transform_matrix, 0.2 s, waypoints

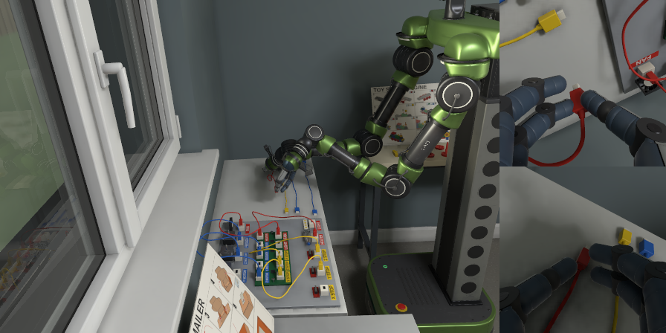R 669 -258 33, 8 -86 -50, -85 -32 41, 10, tips 0 -14 143, 12 14 145, -12 14 145. L 649 106 108, 50 10 -86, 41 85 34, 8, tips 0 7 144, 12 -23 147, -12 -13 146. Base. Camera 651 1489 877, 6 -90 -44, -100 -3 -8
right matrix: 0.516 -0.853 0.080 0.669 -0.392 -0.318 -0.863 -0.258 0.761 0.414 -0.499 0.033; gripper: 0.010; thumb: 0.000 -0.014 0.143; index: 0.012 0.014 0.145; middle: -0.012 0.014 0.145
left matrix: -0.764 0.410 0.499 0.649 0.522 0.847 0.103 0.106 -0.380 0.339 -0.861 0.108; gripper: 0.008; thumb: 0.000 0.007 0.144; index: 0.012 -0.023 0.147; middle: -0.012 -0.013 0.146
base: 0.000 0.000 0.000

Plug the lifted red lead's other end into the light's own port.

right matrix: 0.508 -0.859 0.062 0.668 -0.404 -0.301 -0.864 -0.276 0.761 0.414 -0.500 0.024; gripper: 0.019; thumb: 0.000 -0.019 0.146; index: 0.012 0.018 0.146; middle: -0.012 0.018 0.146
left gripper: 0.000; thumb: 0.000 -0.008 0.135; middle: -0.012 0.011 0.134
